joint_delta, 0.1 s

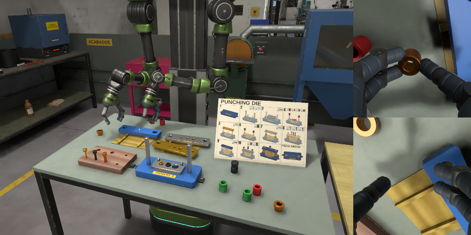R joints 5 -19 126 -17 -71 -155, 393 -278 972, 0 0 -100, -86 50 1, 49, tips 0 -34 146, 12 32 147, -12 32 147. L joints -65 -6 111 -23 -77 -140, 277 -109 944, -6 3 -100, 91 -42 -6, 15, tips 0 15 144, 12 -16 146, -12 -17 146. Torso joints 754. Base. Camera 1504 453 1540, -87 -29 -40, -31 95 -2

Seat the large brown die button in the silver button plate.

R500500500500500500501t500499500i500500500m500501500 L594508536513466466485t500472485i500524489m500525489 B500500500
